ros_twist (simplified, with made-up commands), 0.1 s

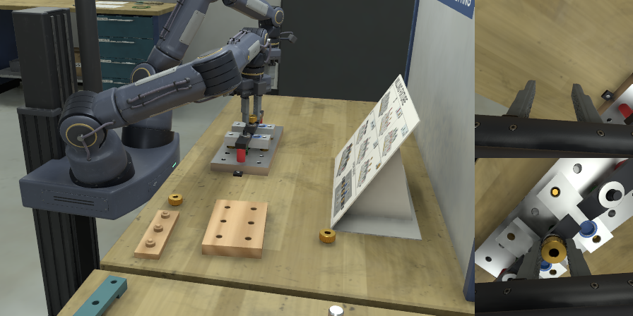R 381 171 105, -1 0 -100, 58 81 0, 32. L 362 518 132, 0 0 -100, 50 -87 0, 49. Base. Camera 694 -1231 559, -23 90 -38, 97 25 1

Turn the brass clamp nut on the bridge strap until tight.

right_twist: {linear: {x: 0.000, y: 0.001, z: 0.000}, angular: {x: -0.07, y: 0.04, z: -1.97}}
right_gripper: {position: 0.019}
left_twist: {linear: {x: 0.000, y: 0.000, z: 0.000}, angular: {x: 0.00, y: 0.00, z: 0.00}}
left_gripper: {position: 0.049}
cmd_vel: {linear: {x: 0.000, y: 0.000}, angular: {z: 0.00}}
